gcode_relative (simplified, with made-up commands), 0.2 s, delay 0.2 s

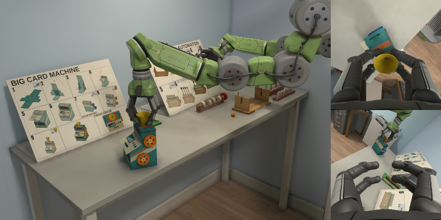R 595 84 1044, -15 95 -26, 73 28 62, 25, tips 18 -21 130, 18 20 131, -18 20 130, -18 -20 130. L 487 517 959, 0 1 -100, -81 -59 0, 20, tips 19 19 147, 18 -18 147, -18 -18 147, -18 18 146. Base. Camera -371 1205 1426, 68 -63 -37, -69 -73 -3

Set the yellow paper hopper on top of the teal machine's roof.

T2 G91 G1 X0.0 Y0.0 Z0.0 A0.0 B0.0 C0.0 S55.2
